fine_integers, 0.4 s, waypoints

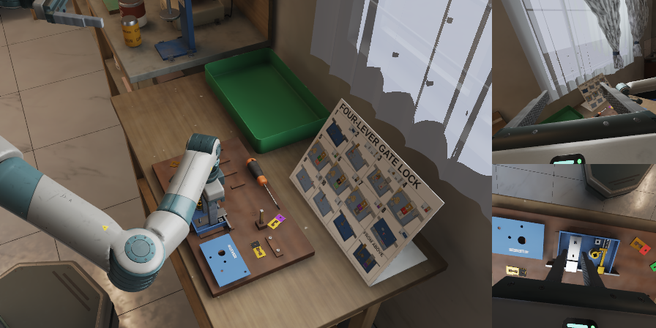R 497 -495 44, 1 0 -100, 37 93 0, 34. L 557 -102 512, 56 -83 -7, -83 -55 -12, 128. Base. Camera -51 -1135 1125, 51 47 -72, 67 -74 0
49688,-49487,4376,5987,30787,55,3447,55689,-10156,51188,16754,-10224,16560,12800,0,0,0

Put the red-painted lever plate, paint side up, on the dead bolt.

51168,-42295,9206,800,31357,98,3447,55649,-10120,51231,16760,-10219,16552,12800,-12,6,0
